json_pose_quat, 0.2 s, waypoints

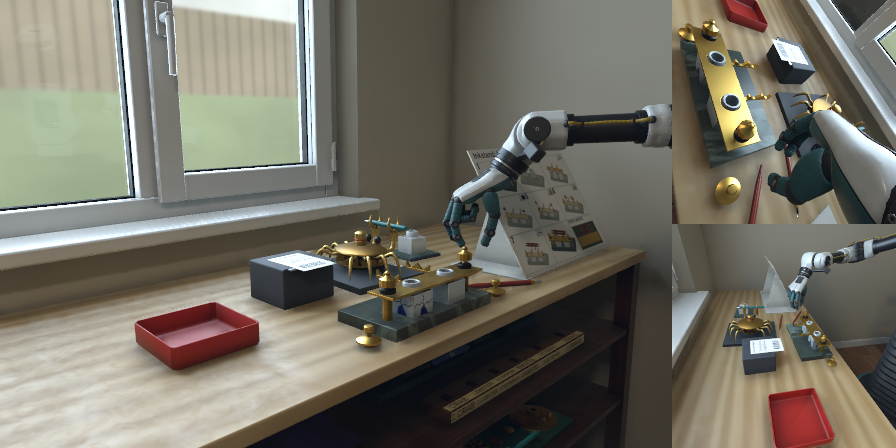R 456 -530 104, 0 0 -100, 98 21 1, 29, tips 15 25 124, 24 69 125, 6 69 125, -10 41 65, -22 40 59. Base. Camera 384 495 317, 32 -93 -18, -95 -32 -2
{"arm": {"position": [0.456, -0.530, 0.104], "rotation": [0.001, 0.627, 0.779, 0.002], "gripper": 0.029, "thumb": [0.015, 0.025, 0.124], "index": [0.024, 0.069, 0.125], "middle": [0.006, 0.069, 0.125], "ring": [-0.010, 0.041, 0.065], "little": [-0.022, 0.040, 0.059]}, "base": [0.000, 0.000, 0.000]}

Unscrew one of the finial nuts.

{"arm": {"position": [0.456, -0.524, 0.111], "rotation": [0.000, 0.686, 0.728, 0.002], "gripper": 0.031, "thumb": [0.015, 0.024, 0.124], "middle": [0.006, 0.070, 0.125], "little": [-0.021, 0.040, 0.059]}, "base": [0.000, 0.000, 0.001]}
